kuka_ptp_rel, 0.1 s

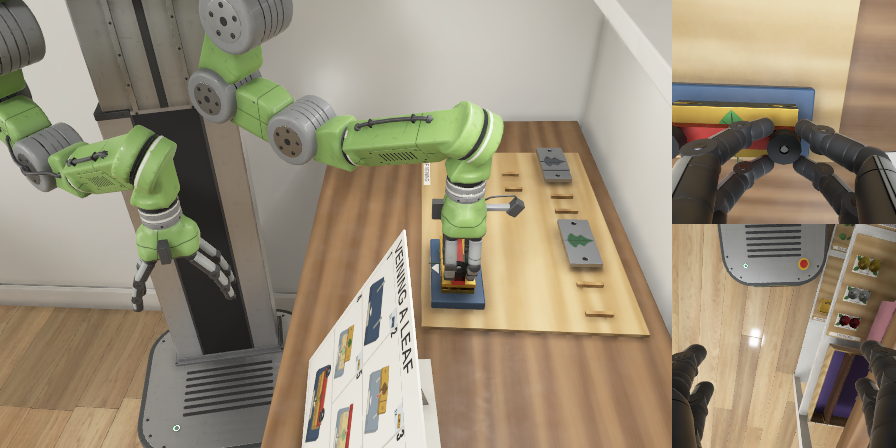R joints -45 -42 92 64 118 151 72, 316 38 92, 0 0 -100, 0 100 0, 126, tips 18 -74 147, 18 74 147, -18 74 147, -18 -74 147. L joints 50 -28 90 47 54 -140 171, 331 494 78, 0 0 -100, 97 -22 0, 17, tips 18 16 146, 18 -16 147, -18 -16 147, -18 16 147. Torso joints 632. Base. Camera 1057 242 755, -79 6 -61, 12 99 -7

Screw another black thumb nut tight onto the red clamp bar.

L: PTP_REL {A1 -0.14, A2 0.06, A3 -0.11, A4 0.07, A5 -0.23, A6 -0.05, A7 -0.30}
L: GRIP(14.6)
L: SET_thumb({thumb_x 0.2, thumb_y -2.3, thumb_z 0.0})
L: SET_index({index_x 0.0, index_y 3.1, index_z -0.2})
L: SET_middle({middle_x 0.0, middle_y 3.0, middle_z 0.2})
L: SET_ring({ring_x 0.0, ring_y -2.5, ring_z 0.0})
